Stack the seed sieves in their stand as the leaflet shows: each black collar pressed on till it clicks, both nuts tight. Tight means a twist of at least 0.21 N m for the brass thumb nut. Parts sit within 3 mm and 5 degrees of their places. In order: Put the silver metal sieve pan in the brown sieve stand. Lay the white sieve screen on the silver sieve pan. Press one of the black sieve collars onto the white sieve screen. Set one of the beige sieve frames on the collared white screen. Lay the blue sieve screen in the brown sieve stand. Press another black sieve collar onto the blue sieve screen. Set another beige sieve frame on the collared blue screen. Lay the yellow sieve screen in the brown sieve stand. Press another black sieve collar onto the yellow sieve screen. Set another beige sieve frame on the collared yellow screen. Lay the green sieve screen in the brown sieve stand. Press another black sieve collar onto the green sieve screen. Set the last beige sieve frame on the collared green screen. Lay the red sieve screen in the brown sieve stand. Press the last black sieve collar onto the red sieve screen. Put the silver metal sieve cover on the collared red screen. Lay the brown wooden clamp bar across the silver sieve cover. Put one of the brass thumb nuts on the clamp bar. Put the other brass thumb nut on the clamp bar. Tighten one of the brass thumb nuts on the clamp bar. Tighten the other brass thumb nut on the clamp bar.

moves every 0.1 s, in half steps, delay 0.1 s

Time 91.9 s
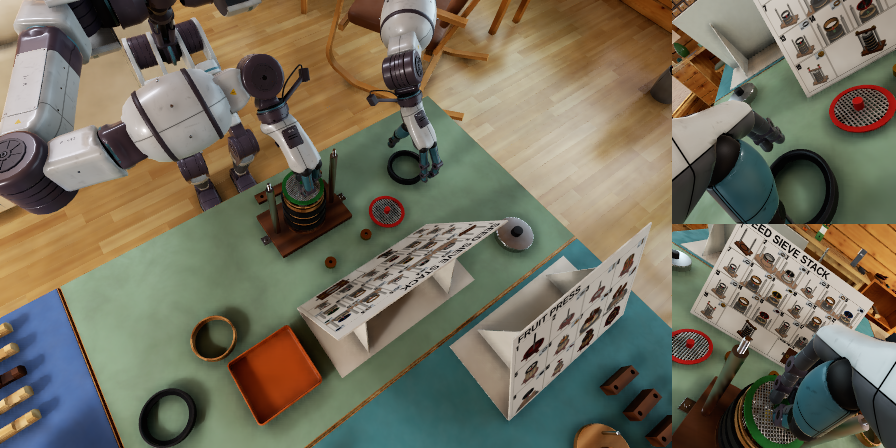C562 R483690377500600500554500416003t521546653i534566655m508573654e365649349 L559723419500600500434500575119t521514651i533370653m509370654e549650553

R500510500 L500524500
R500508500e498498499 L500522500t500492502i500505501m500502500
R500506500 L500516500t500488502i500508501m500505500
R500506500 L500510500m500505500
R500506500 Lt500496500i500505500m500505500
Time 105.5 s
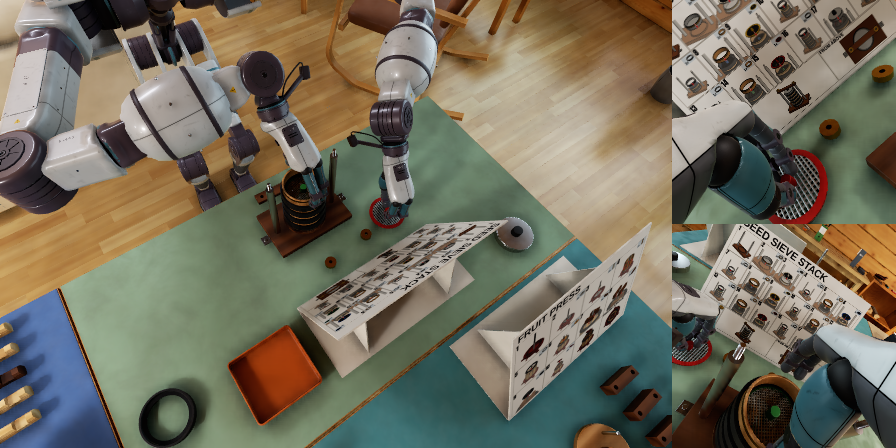C562 R483685376500600500554500416105t521496653i534621654m509622655e365648349 L542727381500600500460500592004t521456653i535429655m508434653e554652517

R467438452500496500500t501491499i499505500
R454452431
R447470418500498500500i500504500 L498496499
R444486411500498500500e416498494 L497464498t502490497i498508497
R444496411500498500500 L493430496
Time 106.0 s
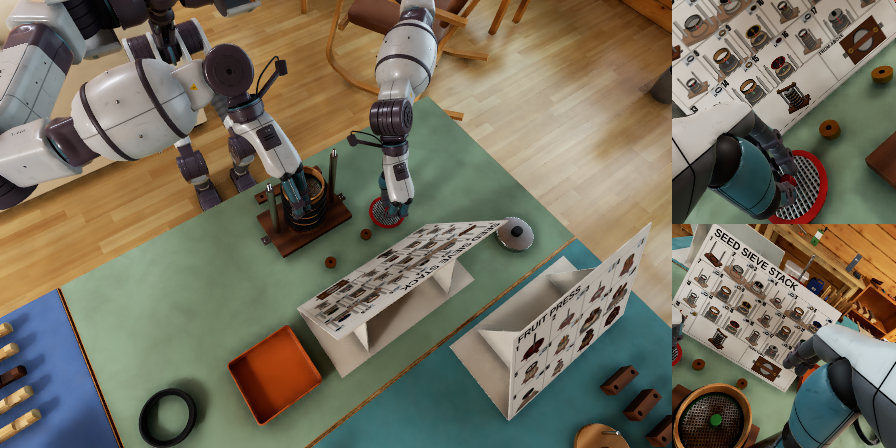C562 R472673360500600500556500417119t522486652i533629654m509630654e351643347 L542726381500600500460500592004t521456653i535429655m508434653e554651517

R443504413500498500500 L474410490500496500500t502489497
R446516412 L453410481502494501500e499464474
R450526410 L441412474502494501500t502488496i498509497m500503499e496458461
R451534411 L435416468503492499500t502486496e495462451
R452538414 L433418467501492498500t503486496i497510497e491460442
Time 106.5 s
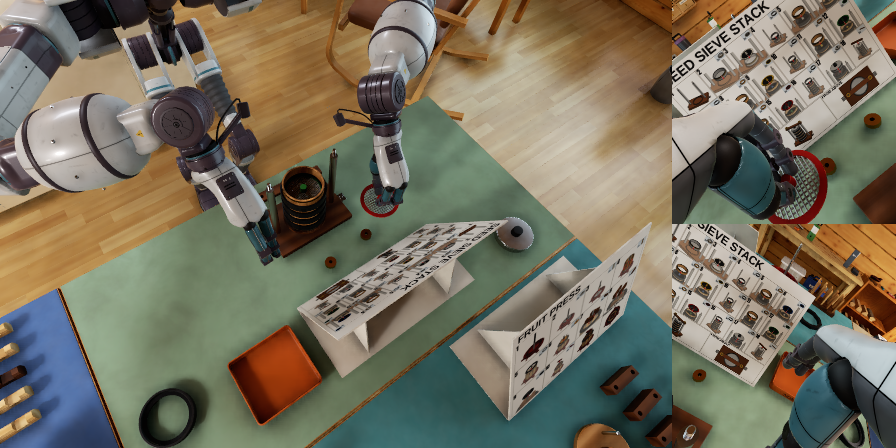C562 R458676336500600500557500418119t522486652i533628654m509630654e331646347 L531703376500600500456500590003t521455653i535429655m509434653e553643513

R453544416 L433420467500492500500m500503499
R455542417498502499500 L431420468502492501500i497511496
R455550417 L423430473502492501500e484460438
R457548414500502500500e465520506 L414442482501490498500e482456437
R456548416e468516507 L404456495501490498500e478462444
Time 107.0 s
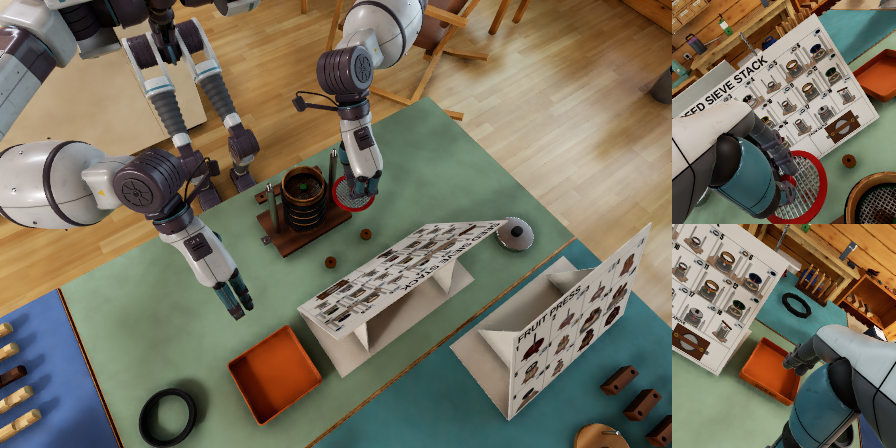C562 R445688313500600501557501418119t522486652i533628654m509630654e318653349 L512682368500600500449500586003t521455653i534429655m509435654e550633497

R459540417498502499500e473514508 L400472511500490500500e482470451
R456546418e477520508 L400492527502490501500e481478457
R457544417498502499500e481518505 L420504533e489486471
R458546415e486518504 L443510532502498501500e494494485
R458544415498502499500e492514502 L470508520
